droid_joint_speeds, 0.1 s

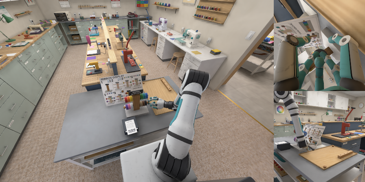R joints 42 52 113 85 72 102, 552 -120 89, 64 71 -31, -76 65 -7, 39, tips 0 -53 147, 50 -17 147, 4 8 147, 13 -17 94, -8 -2 148. Torso joints 675. Base. Camera 20 160 844, 67 -19 -71, -28 -96 0

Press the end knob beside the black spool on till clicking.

[0.00, 0.00, 0.00, 0.00, 0.00, 0.00, 0.71, 0.000, 0.000, 0.000, 0.000, 0.000, 0.000, 0.000, 0.000, 0.000, 0.000, 0.000, 0.000, 0.000, 0.000, 0.000, 0.000, 0.000, 0.000, 0.00]
